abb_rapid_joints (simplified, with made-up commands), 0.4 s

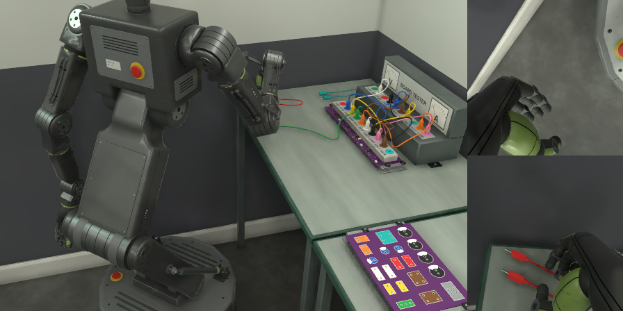R joints 27 14 -21 89 34 -71 8, 537 -90 833, -9 26 -96, 95 33 0, 12, tips 17 28 106, 17 66 108, 6 44 74, -10 40 66, -22 39 60. L joints -33 11 -1 44 9 -29 37, -161 304 439, -69 -32 -65, -40 -58 71, 36, tips 15 -21 124, 21 -72 126, 4 -73 125, -12 -73 122, -27 -75 109. Torso joints 446. Base. Camera -963 -863 1668, 72 42 -55, 50 -87 -1
T_ROB_R: MoveAbsJ [26.9,13.7,-21.4,89.3,34.3,-71.3,8.4], v10, fine, tool0;
T_ROB_R: g_MoveTo 12.1;
T_ROB_R: Set_thumb [17.3,28.0,106.2];
T_ROB_R: Set_index [17.4,66.2,107.9];
T_ROB_R: Set_middle [5.9,44.0,74.1];
T_ROB_R: Set_ring [-9.6,40.4,65.6];
T_ROB_R: Set_little [-21.5,39.0,59.6];
T_ROB_L: MoveAbsJ [-33.4,10.8,-1.3,44.2,9.4,-29.1,37.4], v10, fine, tool0;
T_ROB_L: g_MoveTo 36.1;
T_ROB_L: Set_thumb [15.3,-21.3,124.5];
T_ROB_L: Set_index [21.0,-72.3,125.6];
T_ROB_L: Set_middle [4.1,-72.5,125.2];
T_ROB_L: Set_ring [-12.4,-73.0,121.7];
T_ROB_L: Set_little [-27.2,-75.4,109.2];
Set_torso [445.7];
Set_base [0.0,0.0,0.0];

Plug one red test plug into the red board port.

T_ROB_R: MoveAbsJ [24.0,12.7,-25.4,90.1,29.9,-67.4,13.6], v100, fine, tool0;
T_ROB_R: g_MoveTo 11.7;
T_ROB_R: Set_thumb [17.4,27.5,106.6];
T_ROB_R: Set_index [17.4,66.0,107.9];
T_ROB_R: Set_middle [5.9,44.2,74.3];
T_ROB_R: Set_ring [-9.7,40.5,64.9];
T_ROB_R: Set_little [-20.9,39.0,59.4];
T_ROB_L: MoveAbsJ [-33.1,10.8,-1.4,43.7,9.4,-28.8,37.3], v10, fine, tool0;
T_ROB_L: g_MoveTo 36.6;
T_ROB_L: Set_thumb [15.4,-21.1,124.5];
T_ROB_L: Set_index [21.0,-72.4,125.7];
T_ROB_L: Set_middle [4.1,-73.2,125.2];
T_ROB_L: Set_ring [-12.5,-72.9,121.7];
T_ROB_L: Set_little [-27.2,-76.0,109.5];
Set_torso [446.7];
